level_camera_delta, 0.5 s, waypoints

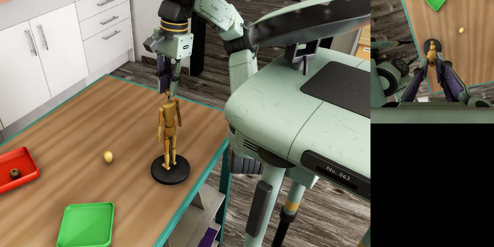R -37 431 696, -9 99 -10, -74 0 67, 17. Base. Camera 741, 1 62 78, 100 -1 0

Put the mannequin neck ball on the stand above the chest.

R500506500500500500492 B500500500
